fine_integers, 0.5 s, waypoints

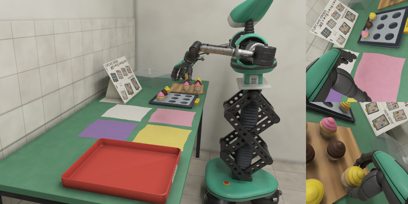R 452 -428 76, 1 -1 -100, 73 69 0, 48, tips 15 14 124, 24 78 125, 6 76 125, -10 41 62, -22 40 56. L 396 370 233, -1 1 -100, -70 72 1, 96, tips 15 12 123, 21 -106 124, 4 -106 125, -13 -107 122, -28 -104 102. Base. Camera 241 1885 585, 20 -93 -30, -98 -22 2
45222,-42830,7631,12379,28767,-74,4832,1537,1364,12398,2413,7796,12480,615,7597,12510,-983,4052,6192,-2159,4024,5598,39612,37020,23349,11801,-29088,-129,9600,1511,1202,12308,2107,-10572,12421,399,-10627,12528,-1252,-10684,12157,-2814,-10443,10218,0,0,0

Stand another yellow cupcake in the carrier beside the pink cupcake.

45620,-38048,14034,12385,28785,-63,3302,1537,1687,12371,2404,7657,12465,614,7464,12468,-991,4056,6249,-2136,4034,5598,39596,37031,23348,11801,-29090,-123,9600,1511,1202,12308,2107,-10572,12421,399,-10627,12528,-1251,-10684,12157,-2814,-10443,10218,-4,15,1
